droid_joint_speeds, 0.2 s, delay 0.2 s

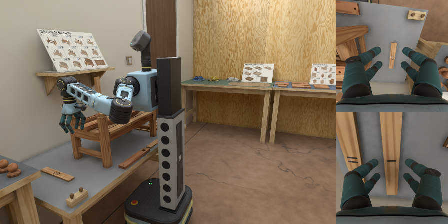R joints 66 56 -91 58 -90 65 88, 506 -468 42, 0 0 -100, -7 100 0, 55, tips 19 -36 131, 19 35 131, -19 36 131, -19 -36 131. L joints 111 130 -90 134 -88 110 95, 215 469 295, 0 0 -100, 0 100 0, 43, tips 18 30 131, 19 -30 131, -19 -30 131, -19 30 131. Torso joints 595. Base. Camera -605 1190 648, 38 -88 -27, -92 -39 -3

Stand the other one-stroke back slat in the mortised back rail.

[-0.04, -0.07, 0.00, -0.10, 0.00, -0.04, -0.04, 0.51, 0.000, 0.000, 0.000, 0.000, 0.000, 0.000, 0.000, 0.000, 0.000, 0.000, 0.000, 0.000, 0.00, 0.00, 0.00, 0.00, 0.00, 0.00, 0.00, 0.61, 0.000, 0.000, 0.000, 0.000, 0.000, 0.000, 0.000, 0.000, 0.000, 0.000, 0.000, 0.000, 0.000, 0.000, 0.000, 0.00]
